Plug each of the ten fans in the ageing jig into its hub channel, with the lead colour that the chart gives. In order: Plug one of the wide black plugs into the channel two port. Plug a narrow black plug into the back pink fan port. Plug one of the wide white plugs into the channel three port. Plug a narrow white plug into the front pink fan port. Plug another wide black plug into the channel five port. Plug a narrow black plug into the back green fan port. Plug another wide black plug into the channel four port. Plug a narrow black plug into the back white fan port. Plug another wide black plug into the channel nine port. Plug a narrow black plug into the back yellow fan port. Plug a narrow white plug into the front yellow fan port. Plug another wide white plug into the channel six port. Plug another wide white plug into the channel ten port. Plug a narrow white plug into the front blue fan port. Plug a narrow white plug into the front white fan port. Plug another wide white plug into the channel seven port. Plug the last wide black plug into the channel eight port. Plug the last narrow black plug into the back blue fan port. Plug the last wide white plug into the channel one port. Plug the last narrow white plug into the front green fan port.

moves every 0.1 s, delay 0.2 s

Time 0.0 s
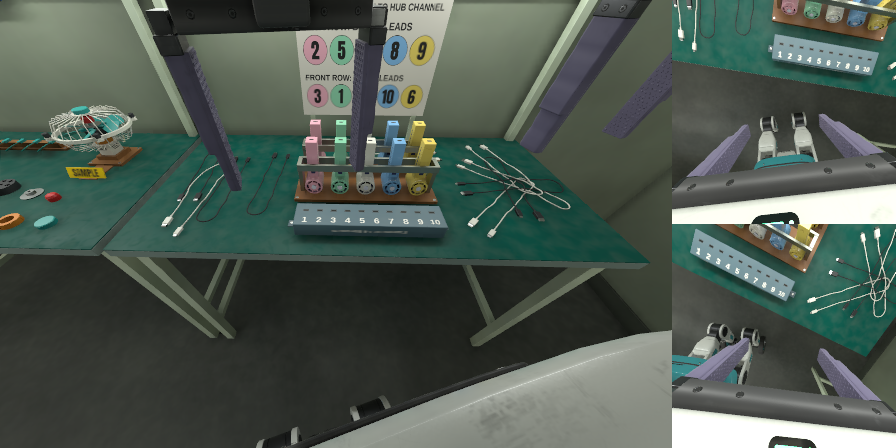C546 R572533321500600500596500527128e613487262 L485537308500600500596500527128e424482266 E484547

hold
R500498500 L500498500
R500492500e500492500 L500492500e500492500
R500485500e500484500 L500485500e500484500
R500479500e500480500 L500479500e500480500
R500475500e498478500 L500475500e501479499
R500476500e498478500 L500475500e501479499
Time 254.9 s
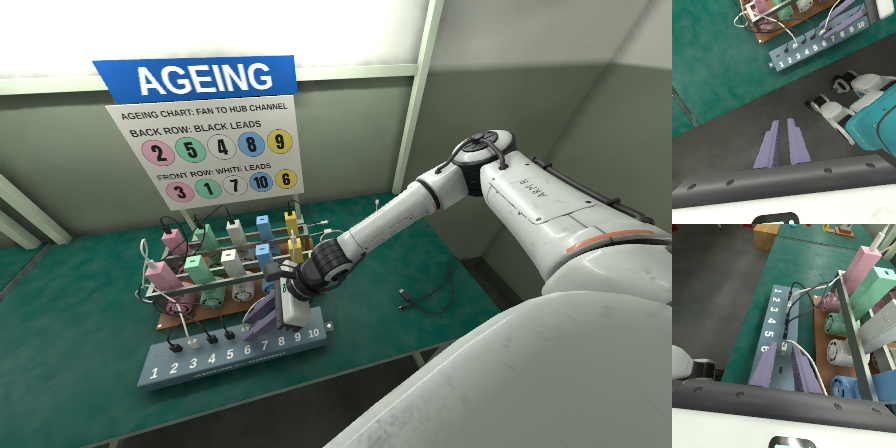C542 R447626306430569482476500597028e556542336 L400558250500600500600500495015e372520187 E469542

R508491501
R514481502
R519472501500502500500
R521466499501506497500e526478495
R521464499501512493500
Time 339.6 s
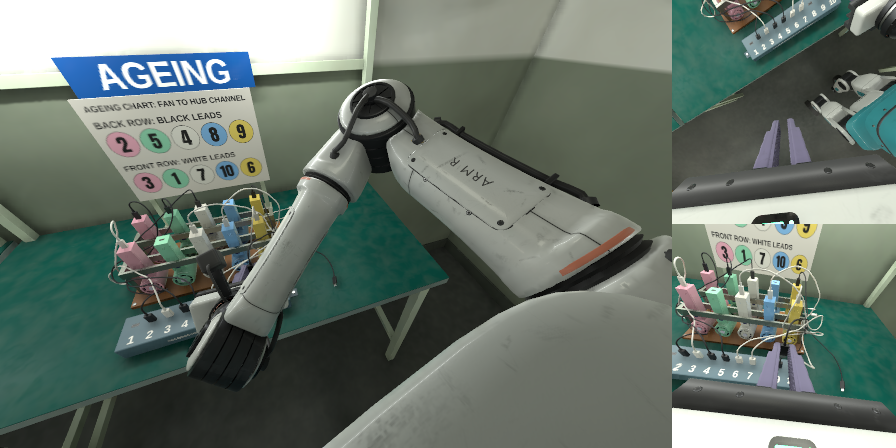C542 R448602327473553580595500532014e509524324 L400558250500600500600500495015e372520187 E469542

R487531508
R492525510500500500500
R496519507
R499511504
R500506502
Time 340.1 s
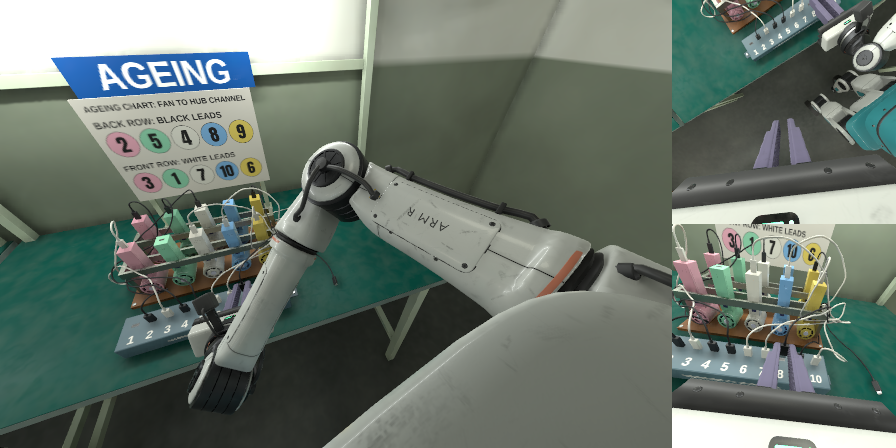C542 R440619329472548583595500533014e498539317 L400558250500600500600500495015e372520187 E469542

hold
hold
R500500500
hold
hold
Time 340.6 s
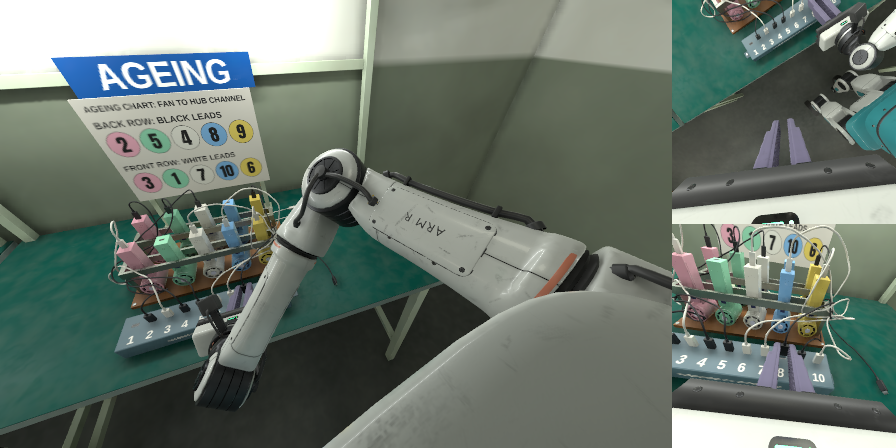C542 R439622330471549583594500533014e498541316 L400558250500600500600500495015e372520187 E469542

hold
hold
hold
hold
hold
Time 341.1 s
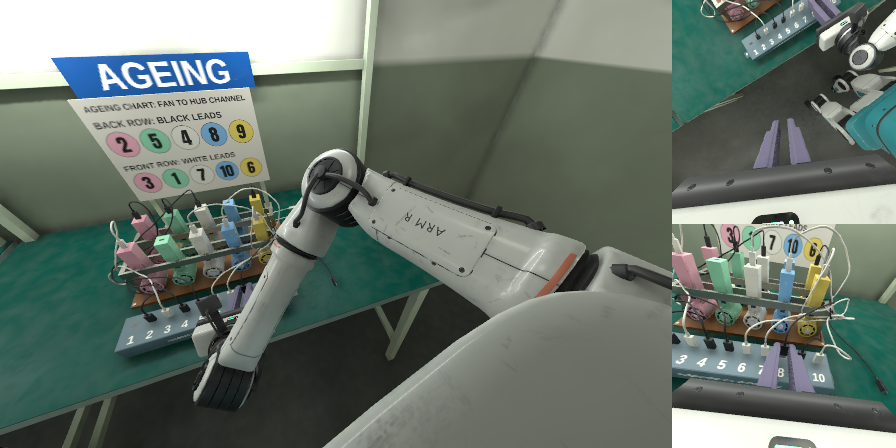C542 R439622330471549583595500533014e498541316 L400558250500600500600500495015e372520187 E469542

hold
hold
hold
R500502502
R500504503
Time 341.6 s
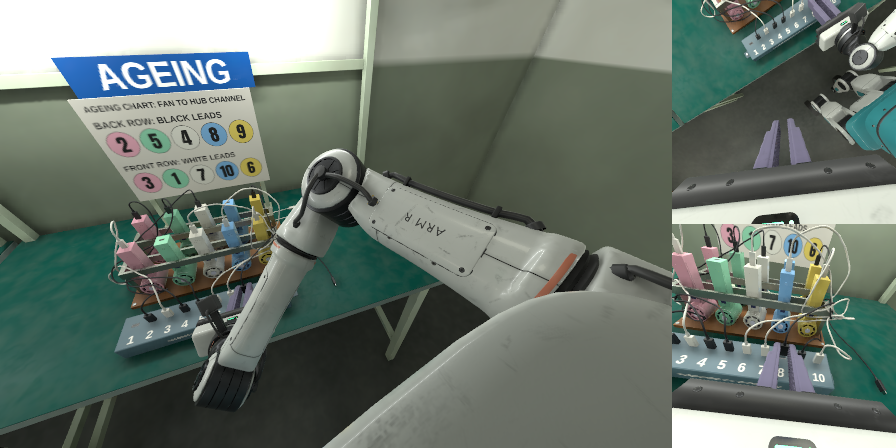C542 R439622330471549583595500533014e498541316 L400558250500600500600500495015e372520187 E469542

R500507502
R500508501
R499509500
R500511499
R500513499
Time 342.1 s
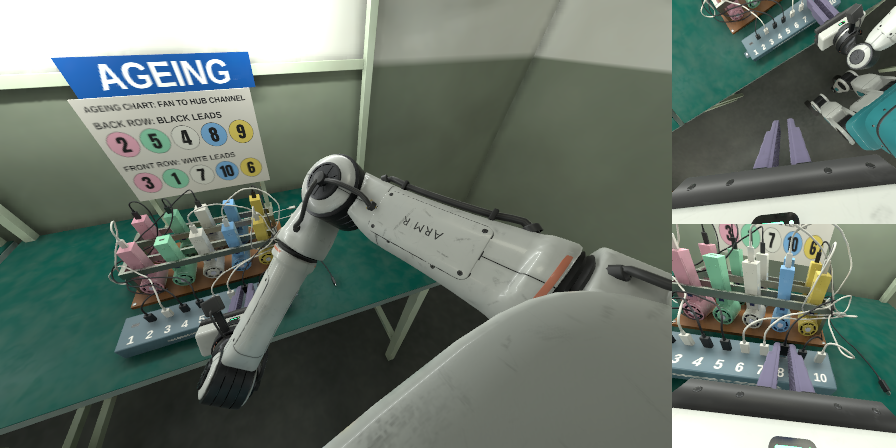C542 R439624331471548583595500533015e498542316 L400558250500600500600500495015e372520187 E469542

R501515499
hold
hold
R501507500
R501504500
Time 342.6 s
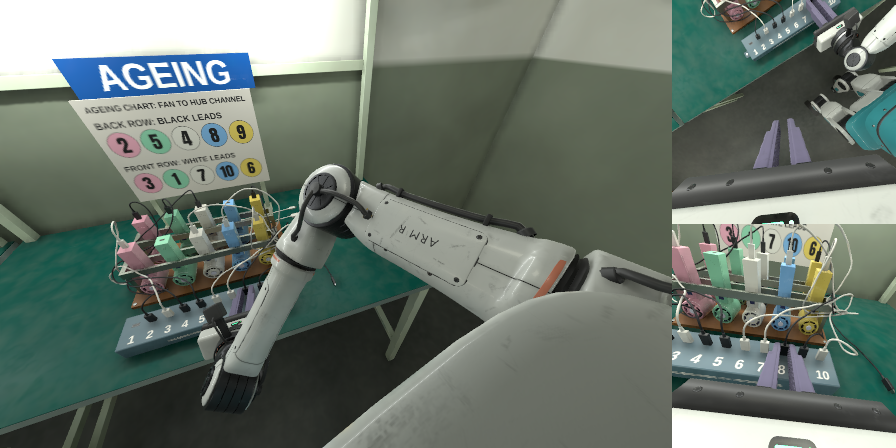C542 R439626331471546584595500532014e496545315 L400558250500600500600500495015e371520187 E469542

R501501500
R501499500
R501498500
hold
hold
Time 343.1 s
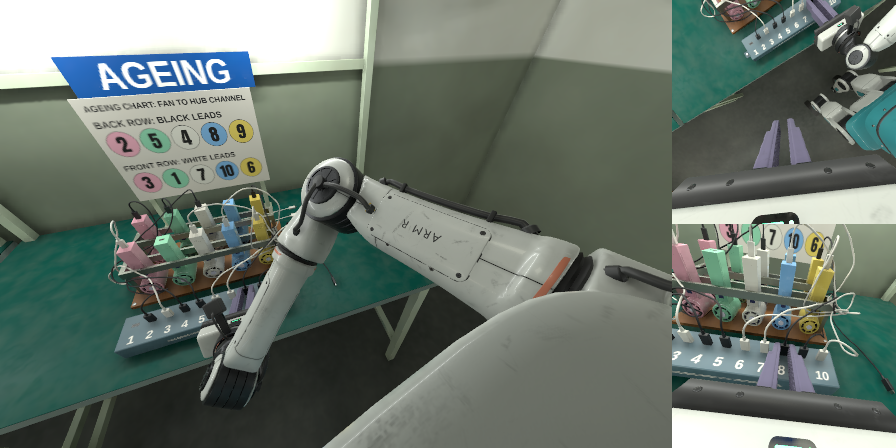C542 R439626331471549582594500533014e498543316 L400558250500600500600500495015e372520186 E469542

R501498499501500500513
hold
hold
R500499499
R500499498
R502496493
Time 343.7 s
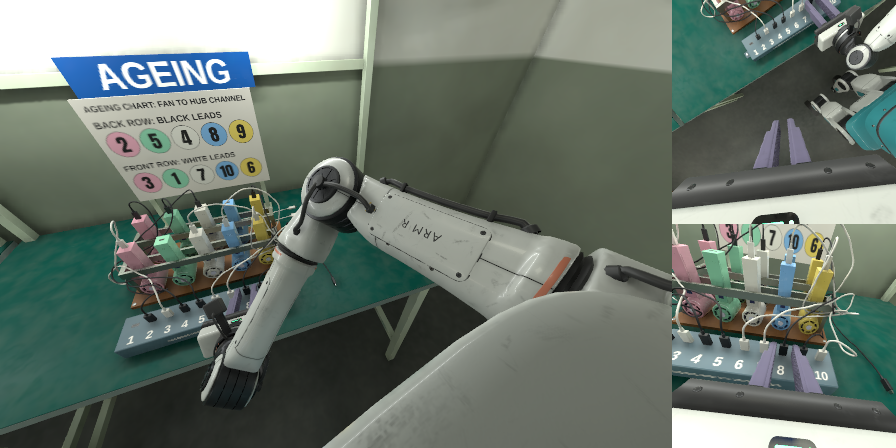C542 R439626331471548583594500533027e498543316 L400558250500600500600500495015e372520187 E469542

R504489487
R506481482499501499500
R511476481495502498500
R517473484491503497500
R527478491486506496500
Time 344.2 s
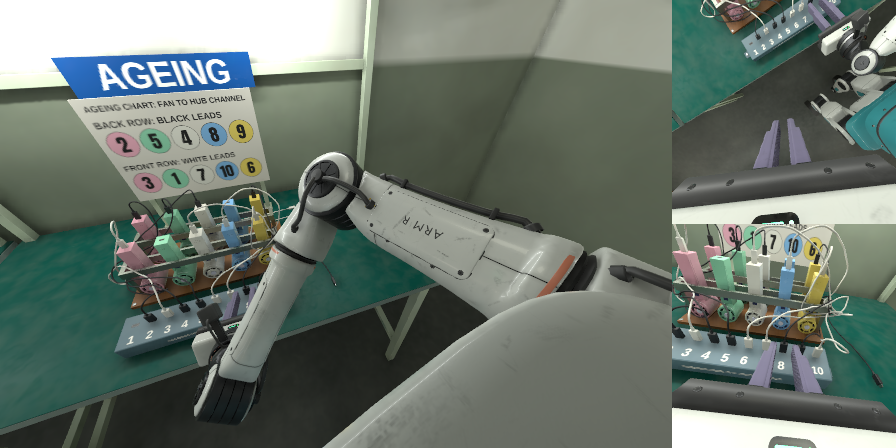C542 R441621325472549582595500533027e497541315 L400558250500600500600500495015e372520187 E469542

R538488498480508494500
R548498503477509494500e555489534
R556506506475510495500
R560510507474510495500
R561511506474510495500
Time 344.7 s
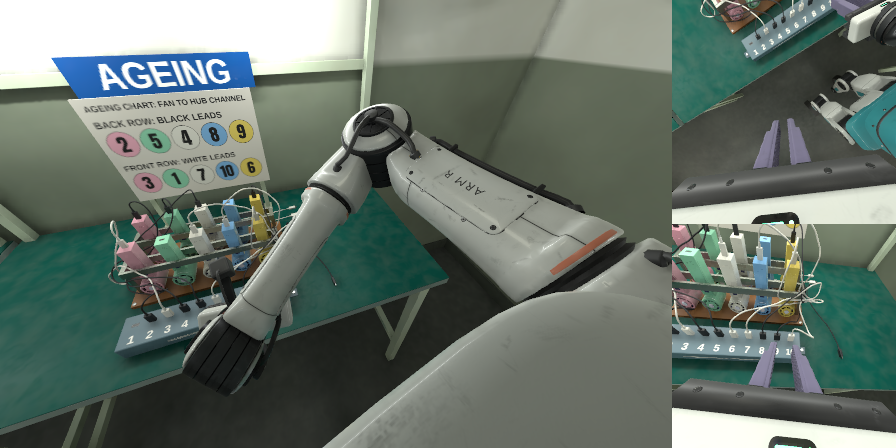C542 R459611321485574566598500522027e514530328 L400558250500600500600500495015e372520187 E469542

R560511505474510497500
R559510505474510498500
R559509504474509499500
R558508504474509499500
R557507504474510500500
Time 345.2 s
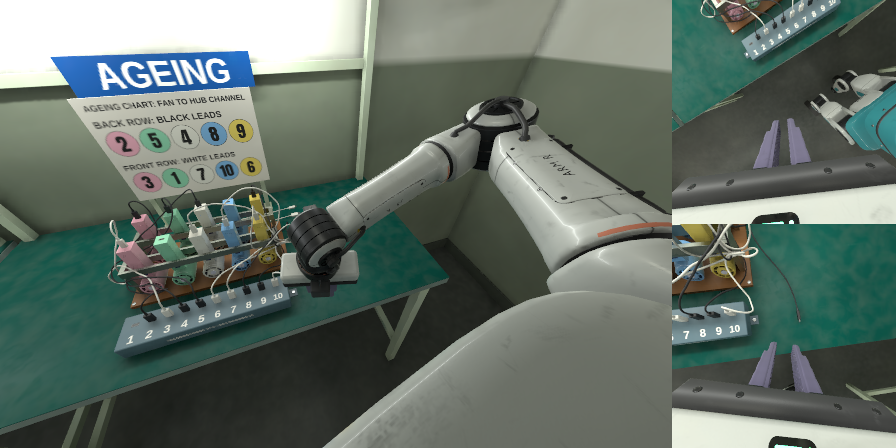C542 R492617324499597523600501504027e559530336 L400558250500600500600500495015e372520186 E469542

R556506505474510501500
R556505505474509502500e546506471
R556505504474509503500
R555504505475509504500
R554503505476508505500
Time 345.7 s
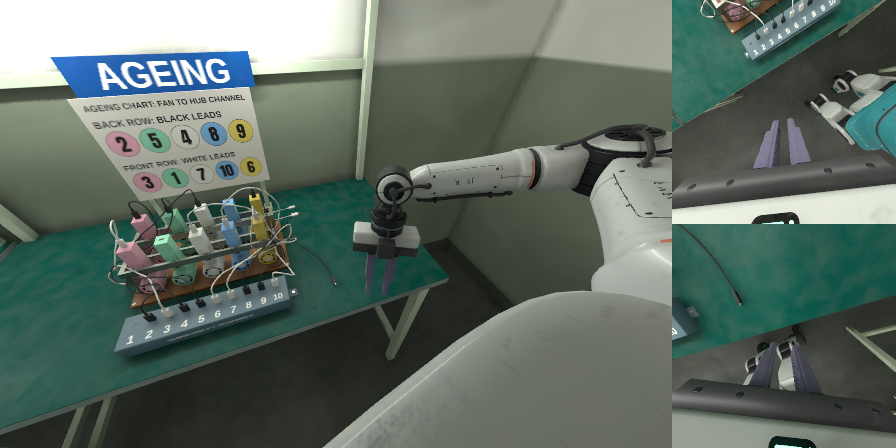C542 R523620326496596474599501485027e595536322 L400558250500600500600500495015e372520187 E469542

R551503506478507505500
R545503506482506504500
R535502505488504503500
R523501503494502501500
R513501502497500500500
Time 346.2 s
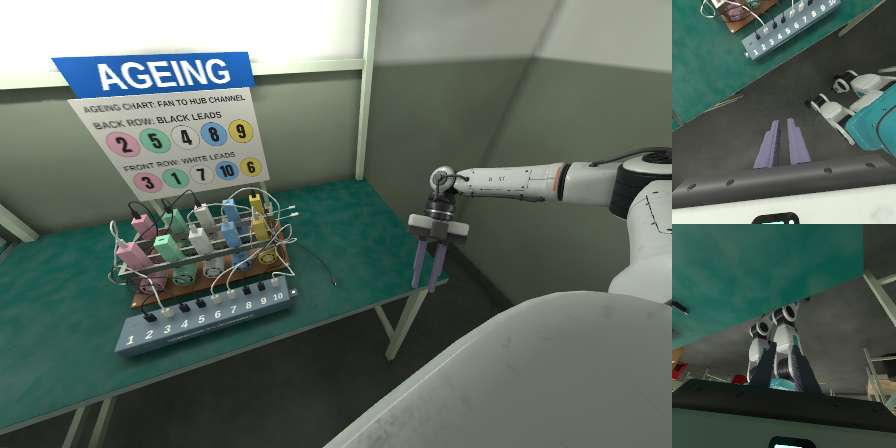C542 R552622329479575437595501469027e604540315 L400558250500600500600500495015e372520186 E469542

hold
hold
hold
R500500500
hold
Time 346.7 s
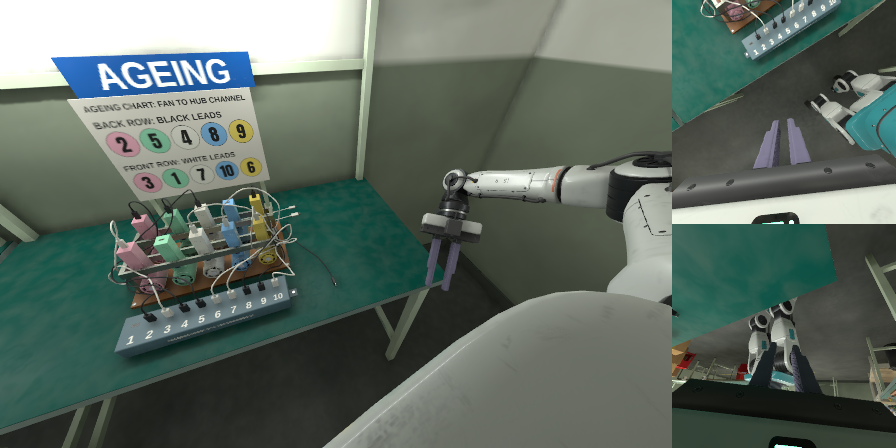C542 R559623330477570433595500468027e603541315 L400558250500600500600500495015e372520187 E469542

B502500504
B508500516
B515500531
R498500501 B521501546
R498500501 L499501500 B526502558
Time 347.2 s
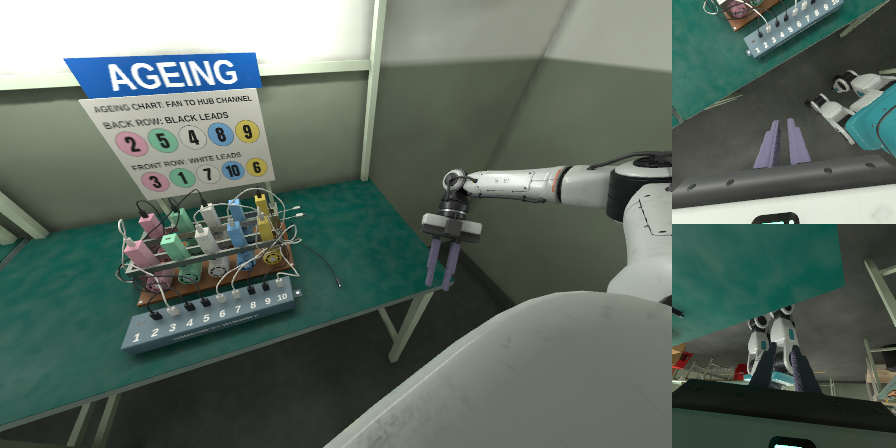C542 R559623330477571433595500468027e605541313 L400558250500600500600500495015e371520188 E469542

L499500499 B530502565
R499500500 L499500499 B531502567
B529502564
B526501558
B522501548
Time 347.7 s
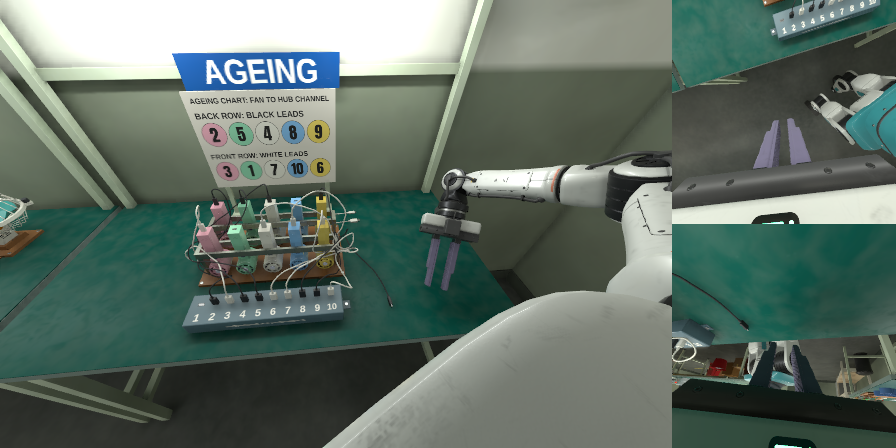C542 R558623330477571433595500468027e607541311 L400558250500600500600500495015e372520188 E469542

B515501534
B508500518
R502500499 L501499500
hold
hold
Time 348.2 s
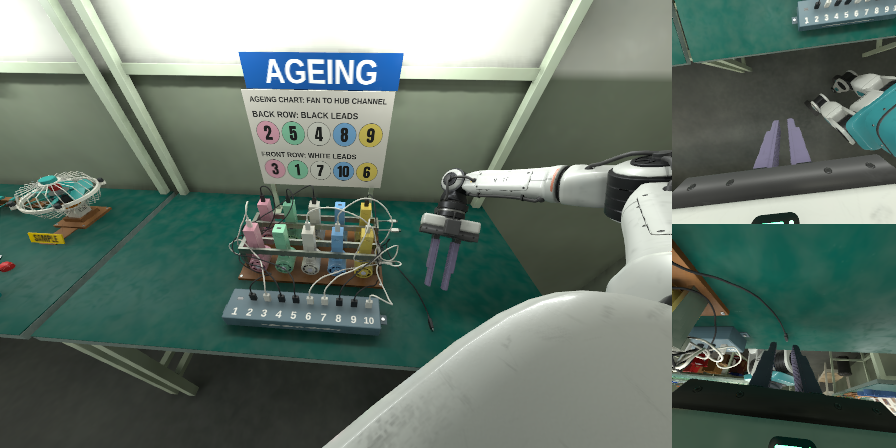C542 R559623330478571433595500468027e604541315 L400558250500600500600500495015e372520186 E469542

hold
hold
hold
hold
R498504494
R495508486500499500500
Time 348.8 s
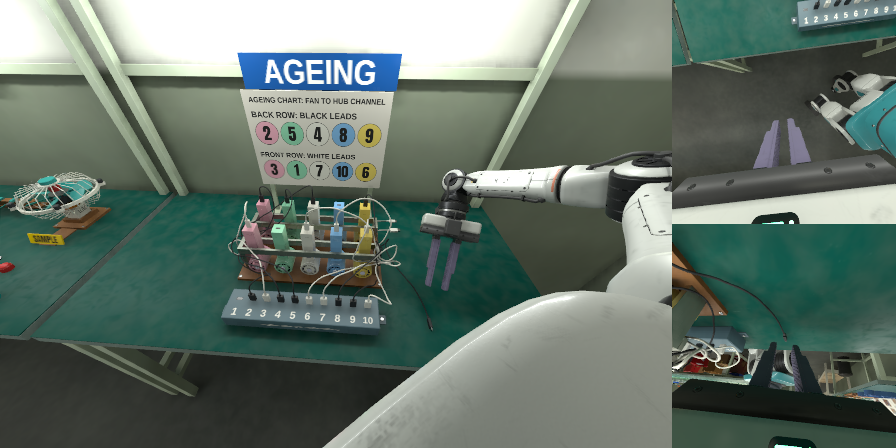C542 R559623330477571433595500468027e603541315 L400558250500600500600500495015e372520187 E469542

R493514477500498500500
R491519470500497500500
R492521473
R494520480500499500500
R496517488
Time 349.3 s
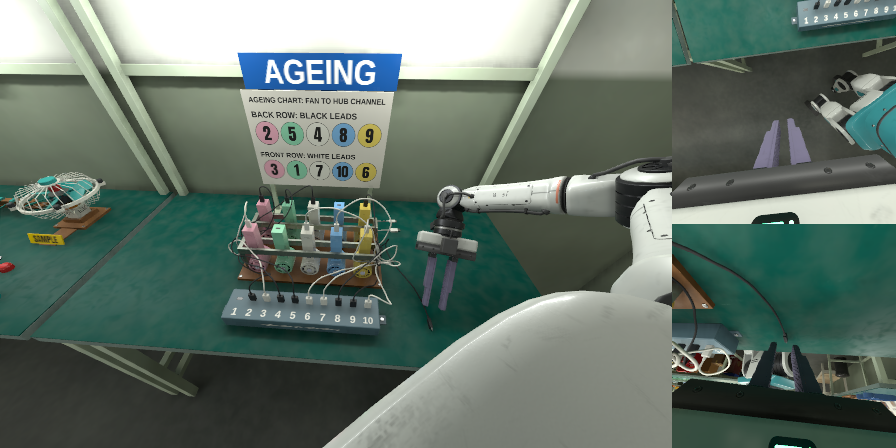C542 R555630319480571432596500472027e605542313 L400558250500600500600500495015e372520187 E469542

R498514495
R499510499
R500506500
hold
hold
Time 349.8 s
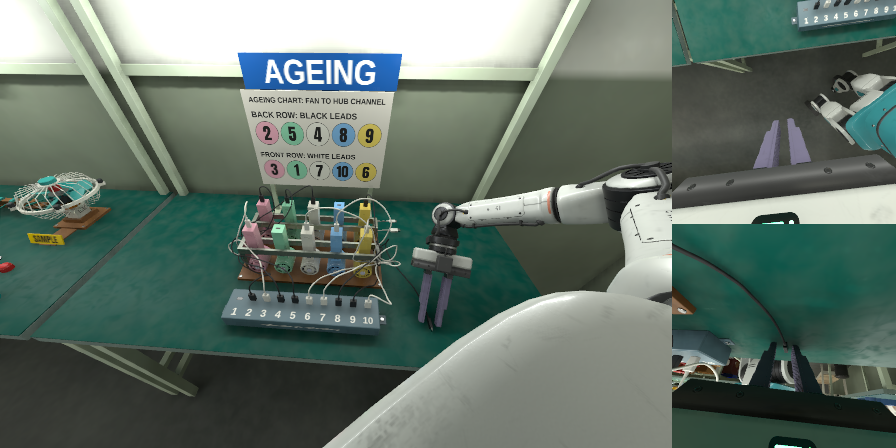C542 R554638315480571432596500472027e604544314 L400558250500600500600500495015e372520187 E469542

R500501500500500500472
hold
hold
hold
hold
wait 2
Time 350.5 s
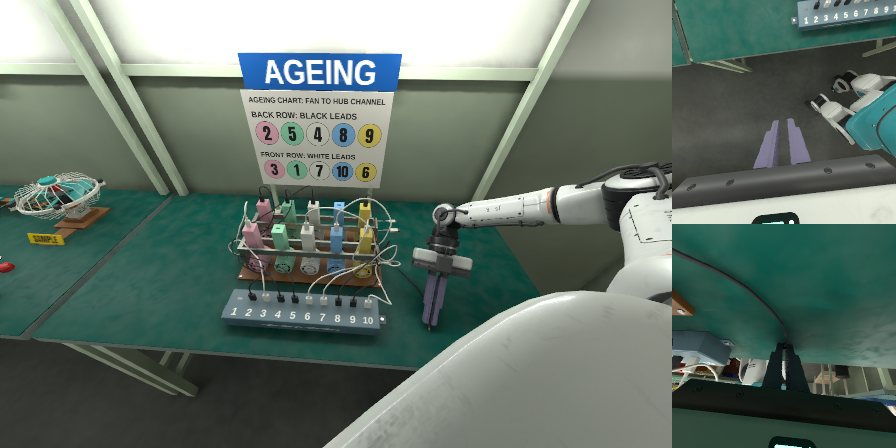C542 R554638315480570432596500472006e604544315 L400558250500600500600500495015e372520187 E469542

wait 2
R501496500
R502489500501500500500
R505479504501501500500
R508471510501503500500
R511464519501505499500
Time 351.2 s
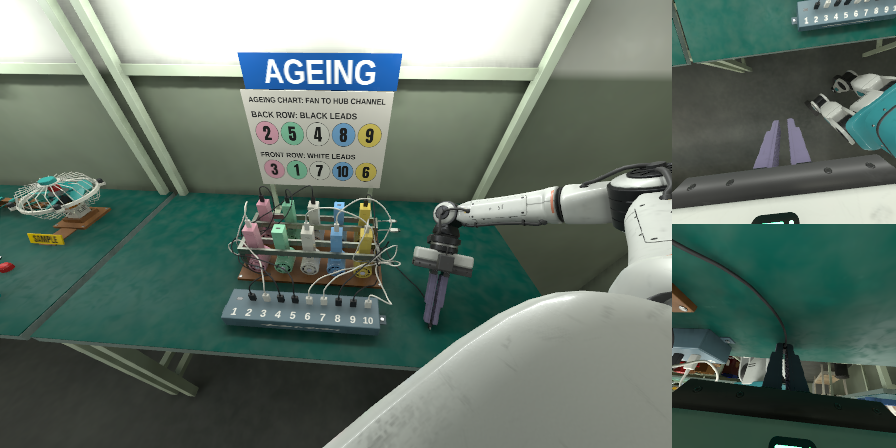C542 R554636315480571432596500472006e605543313 L400558250500600500600500495015e372520186 E469542

R514460528501506499500
R517459538502508499500
R518459544502510498500
R518458545503511497500
R516458546505512496500
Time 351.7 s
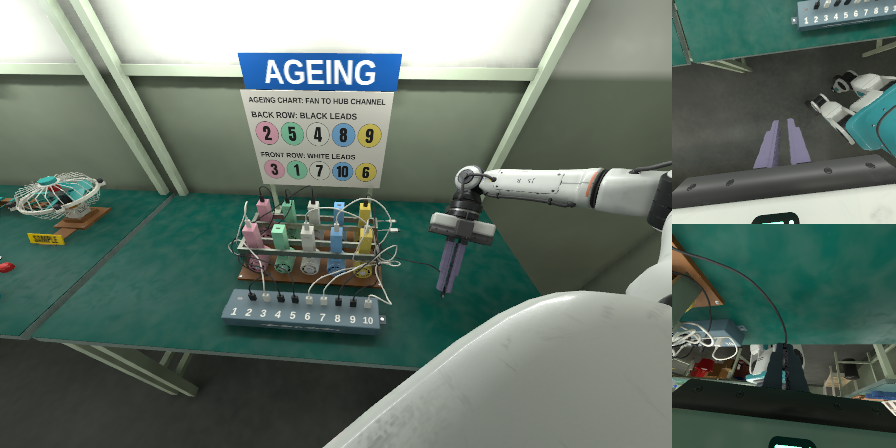C542 R561616328474574438592500462006e611539307 L400558250500600500600500495015e372520187 E469542

R512457545509516492500
R506455544513520488500
R500455541516525483500
R496457538517530480500
R494464531514534481500
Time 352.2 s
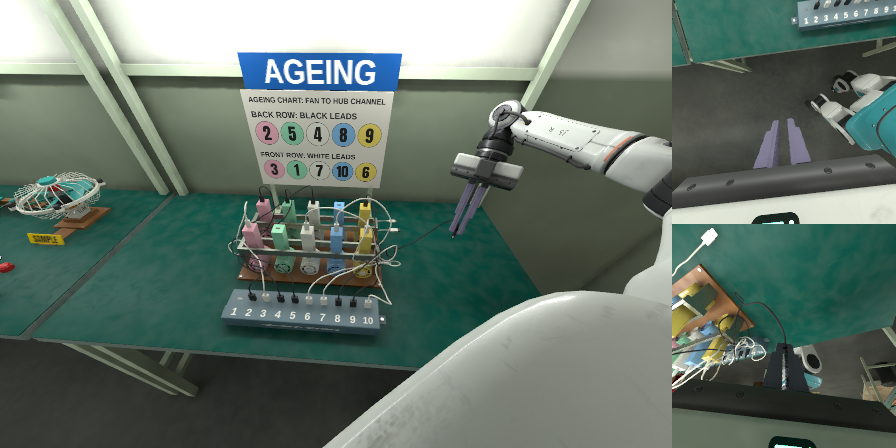C542 R569592353468585458577497437006e610536309 L400558250500600500600500495015e372520186 E469542

R492473523509537485500
R492483515504541490500
R493489510500543494500e498494501
R493493507498544495500
R491494506498545496500
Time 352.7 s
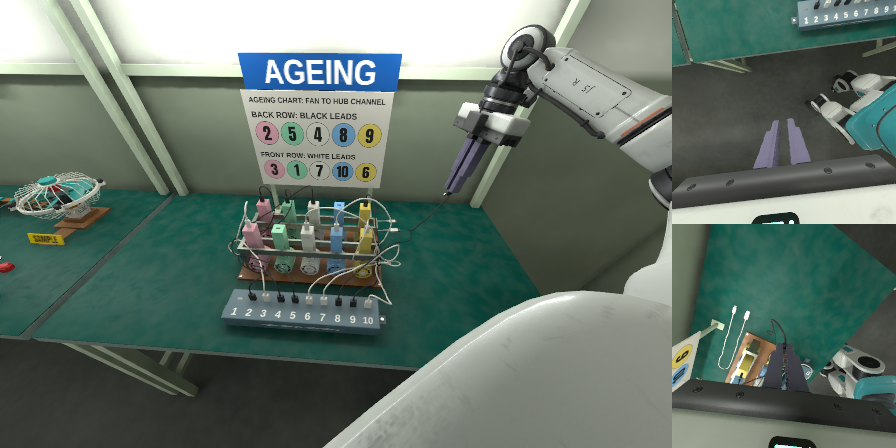C542 R566574368483598494519497402006e609533309 L400558250500600500600500495015e372520187 E469542

R490495506498545496500
R489494506498545496500
R489494506498545496500e489492510
R489493507498544496500e488489510
R487493508497544497500
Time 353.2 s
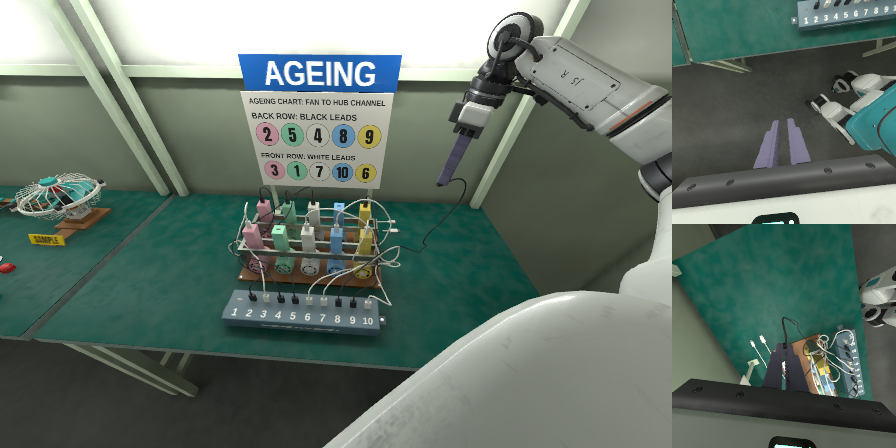C542 R561571371490599502438495422006e606532312 L400559250500600500600500495015e372520186 E469542

R484494508496545498500
R480496508494544500500
R476496507492543503500
R471497506490542507500
R468497506489542510500
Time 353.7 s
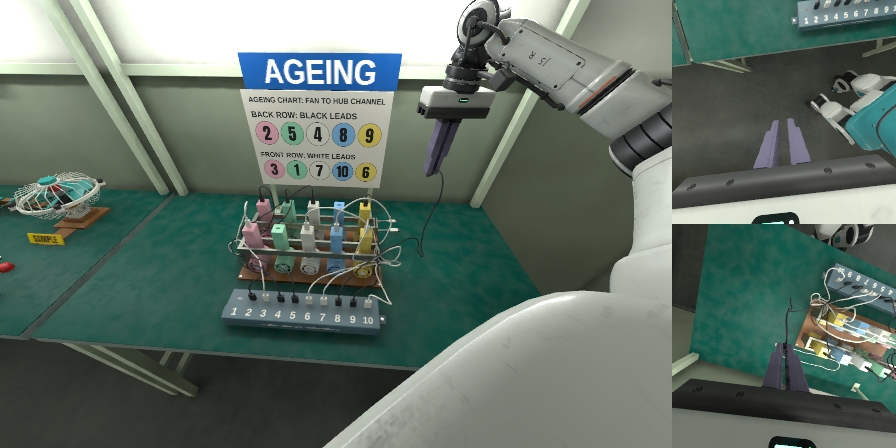C542 R552567376496600499400496496006e597525320 L400558250500600500600500495015e372520187 E469542

R467498506488542511500
R467498506488542511500
R467498506489542511500e500501501
R468499506489542512500e506502498
R468501505489539513500
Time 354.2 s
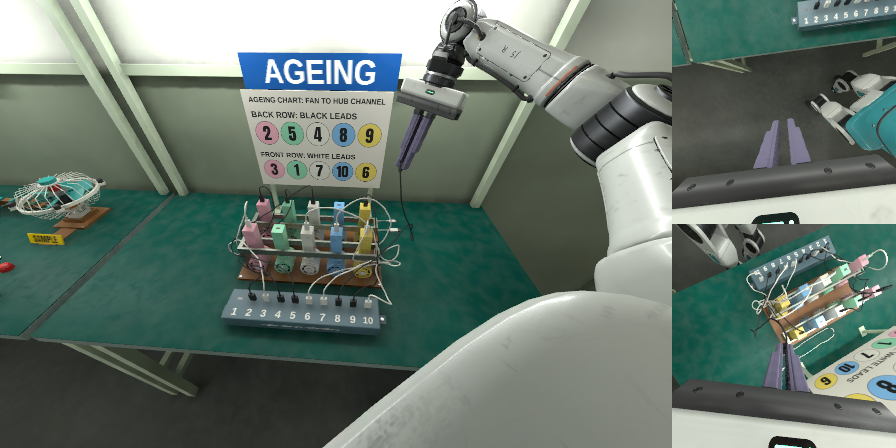C542 R535565379473596489431489571006e589525325 L400558250500600500600500495015e372520187 E469542

R467506505489534514500
R465513505491527516500
R464520504495519517500
R466528503498512516500
R469533502500506514500
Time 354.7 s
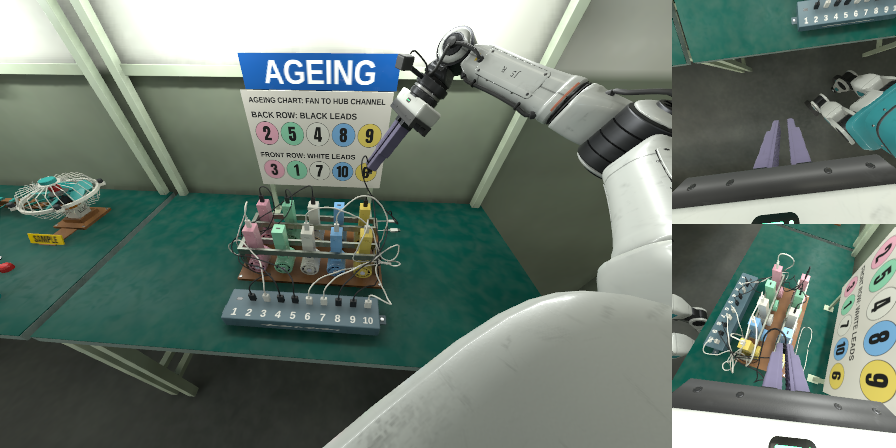C542 R516568382445584498493498600006e594529323 L400558250500600500600500495015e372520187 E469542

R476534501500503510500
R483532501501501505500
R489526500501500502500
R494520500
R498513500
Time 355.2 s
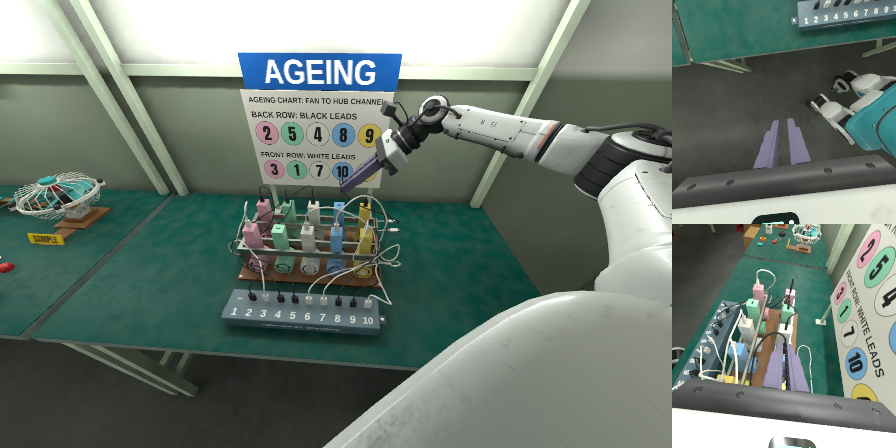C542 R501585383429570504506500600006e596537322 L400558250500600500600500495015e372520186 E469542

R500507500
R500503500
hold
hold
hold
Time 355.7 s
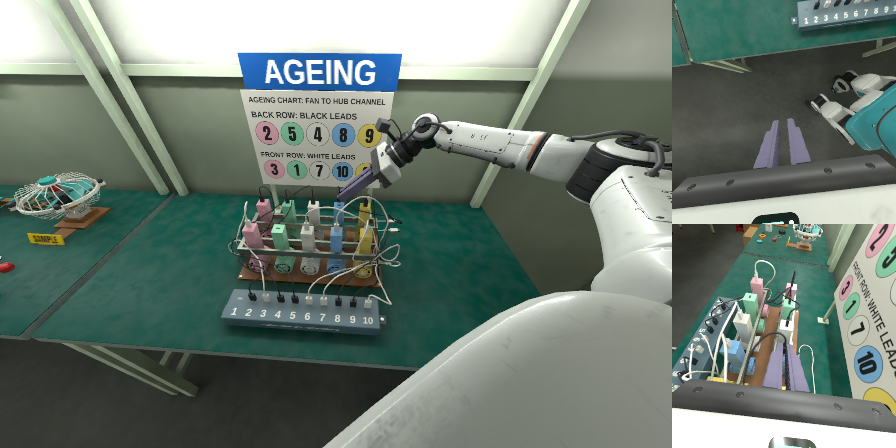C542 R499591383428570504506500600006e595539322 L400558250500600500600500495015e372520187 E469542

hold
R500502500
R500504500
R500507500
R500508500
R500510500
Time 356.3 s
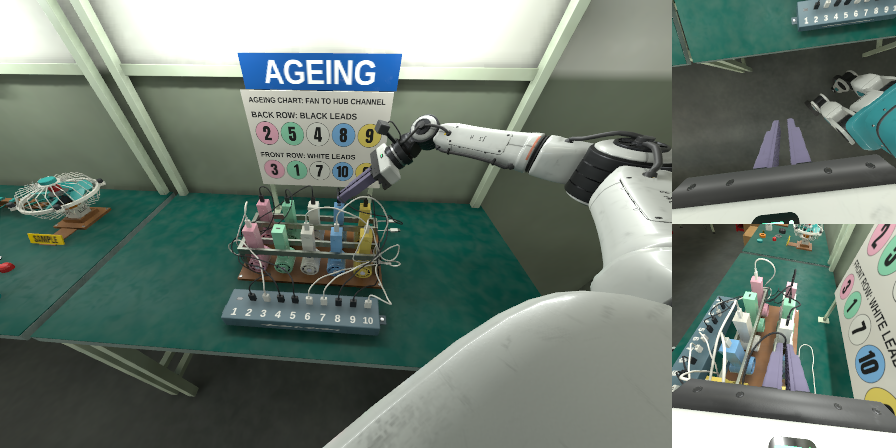C542 R499593383428570504506500600006e595539323 L400558250500600500600500495015e372520187 E469542

R501512500
R501516500
R501519500
hold
hold
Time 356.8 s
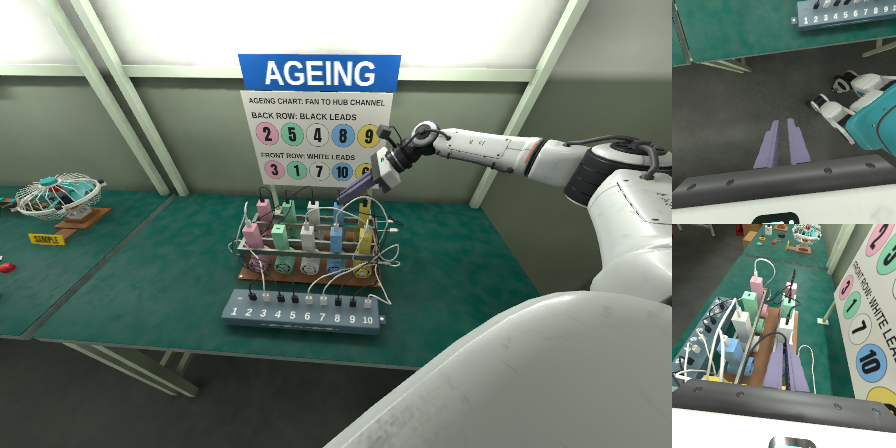C541 R499594384426567505506499600006e595540323 L400558250500600500600500495015e372520187 E469542

R500515500
R500510500
R500507500
R500505500
R500504500
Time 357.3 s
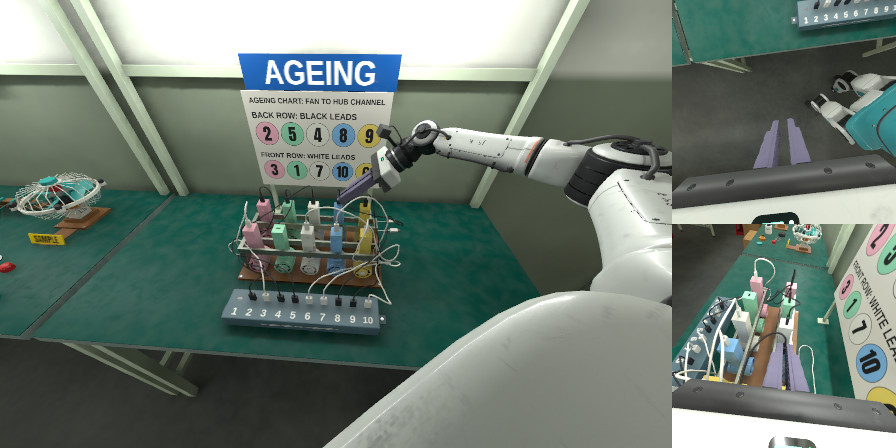C542 R499594384427568505506500600006e595540323 L400558250500600500600500495015e372520187 E469542

hold
hold
R501499500
R502496500
R501496500
R500499500
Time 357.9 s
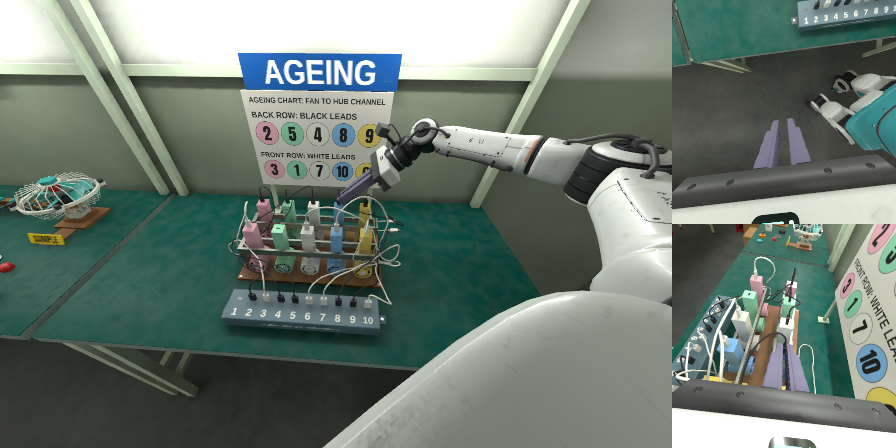C542 R499593384428569504506500600006e595539323 L400558250500600500600500495015e372520187 E469542

R500503500
R500507500
R500509500
R500512500
R501515500e499499501
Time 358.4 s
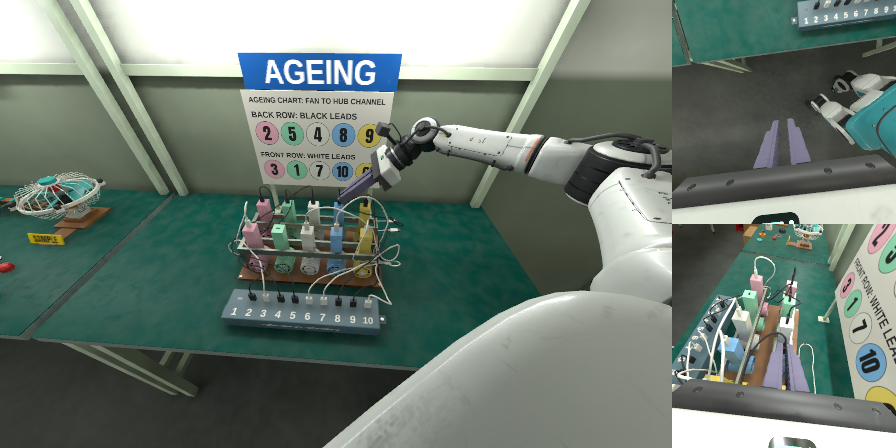C542 R499594384428569504506500600006e595540323 L400558250500600500600500495015e372520187 E469542

R501517499
hold
hold
R501509500
R501505500
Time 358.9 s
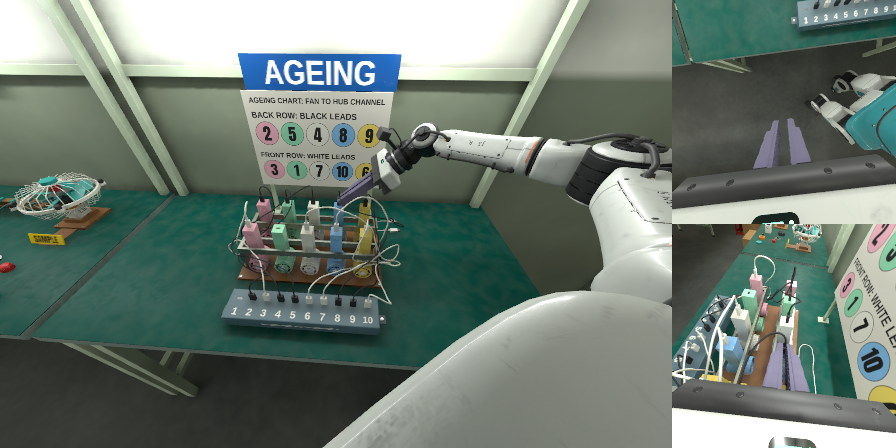C542 R499595384427568505506499600006e595539323 L400558250500600500600500495015e372520187 E469542

R501501500
R501499500
R501498500
hold
hold
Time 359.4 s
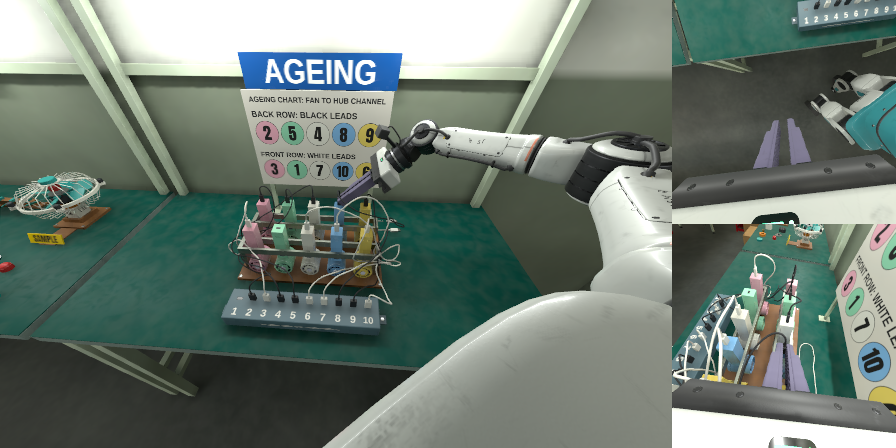C542 R499595384428569504506500600006e595539323 L400558250500600500600500495015e372520187 E469542

R501498500500500500522
hold
hold
hold
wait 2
R502498499
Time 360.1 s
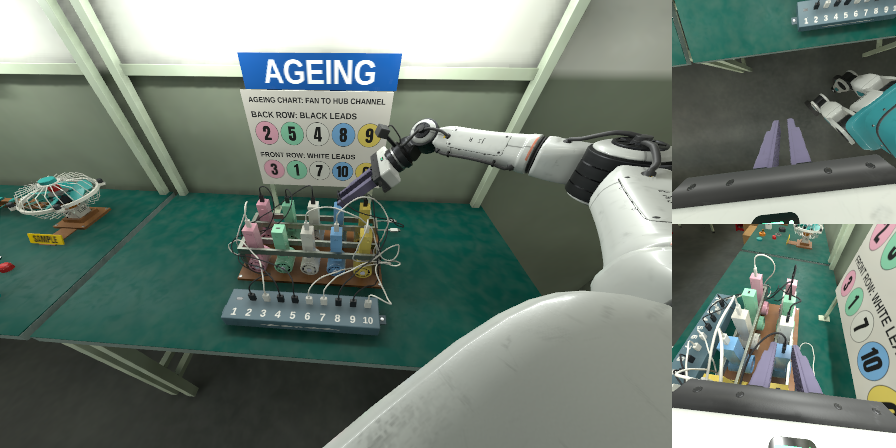C542 R499594384428570504506500600028e595539323 L400558250500600500600500495015e372520187 E469542

R506494499
R512488499
R519480499
R526473499
R529467499500498499500
R531469499501493495500
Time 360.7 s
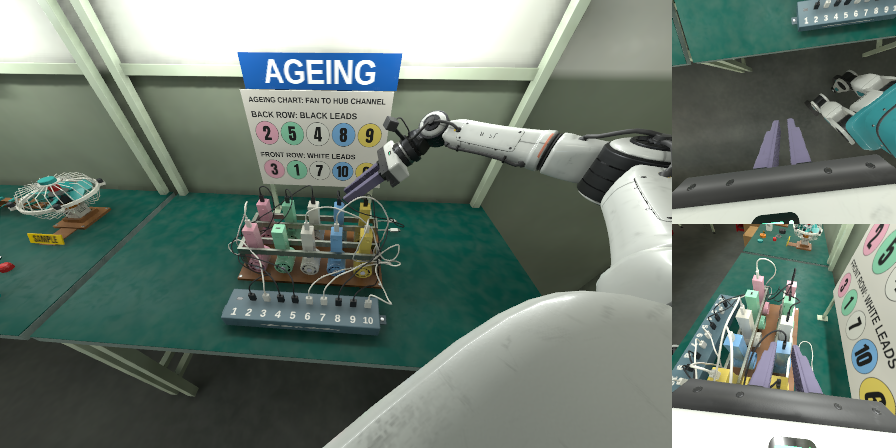C542 R505589383428570504506500600028e598537320 L400558250500600500600500495015e372520187 E469542

R533475501502486491500
R536484502504478486500
R540494504506471481500
R541500506507466479500
R539504507509464480500
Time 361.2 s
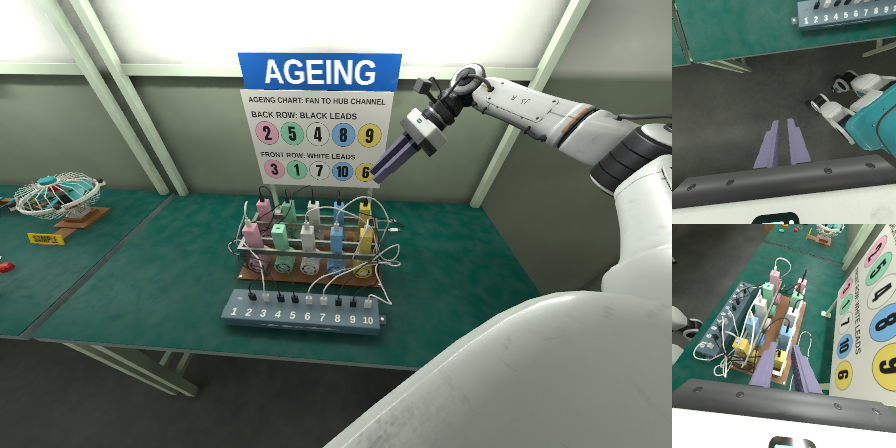C542 R523574383438578494486497599028e597533321 L400558250500600500600500495015e372520187 E469542

R535507508512463483500
R530510509515462487500
R524513511516461491500e501495498
R519515513517461493500
R517515513518461495500
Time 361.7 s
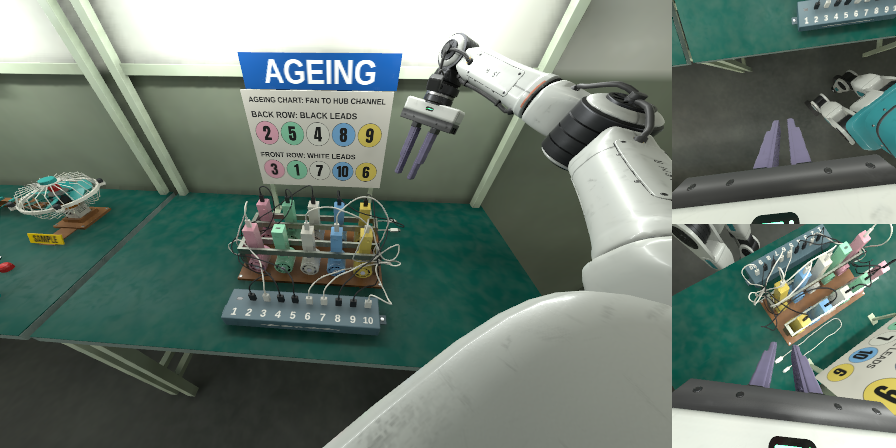C542 R543577387476596483425493566028e583527329 L400558250500600500600500495015e372520187 E469542

R516515513517461496500
R515514513517461496500
R513515513517460497500
R509517511515460499500
R503520509512460501500
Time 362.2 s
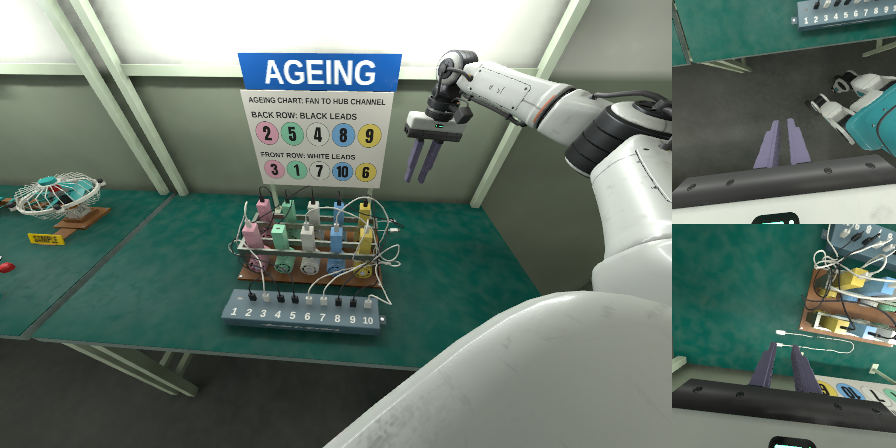C542 R553585394491600505401492493028e591529324 L400558250500600500600500495015e372520187 E469542

R498524508509459503500
R493528506506458504500
R491530505504458505500
R490531504503459505500
R490532503503464505500
